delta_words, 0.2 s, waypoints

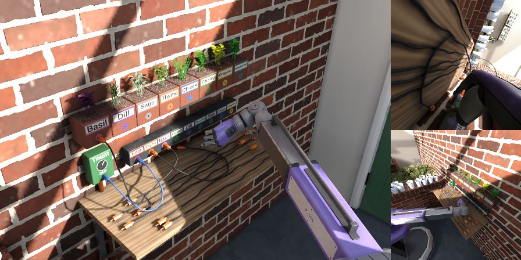R 39 805 1222, -79 44 43, -41 14 -90, 9, tips 15 27 122, 15 67 123, 6 36 87, -9 32 78, -18 32 71. Base. Camera 878, 0 53 85, 100 0 0

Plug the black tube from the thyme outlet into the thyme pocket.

R left 10 down 16 away 13 tipaway 0 open 1t500500500i500499500m500500500r499499499l500500501 B500500500
